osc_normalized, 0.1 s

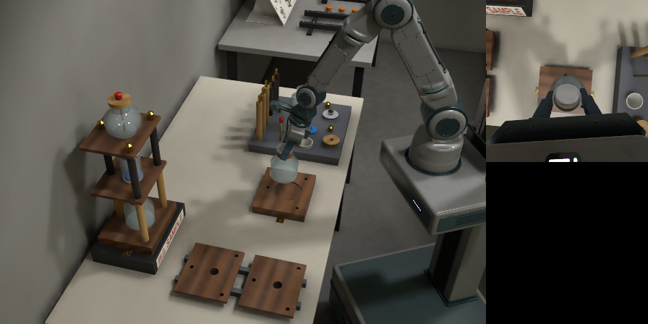R 472 -178 152, 30 -12 -95, -36 -93 0, 51. Base. Camera 944 1205 1325, -18 -75 -64, -97 25 -2

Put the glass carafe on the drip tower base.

[-0.018, 0.028, -0.066, 0.000, 0.000, 0.000, 0.26, 0.000, 0.000, 0.000]
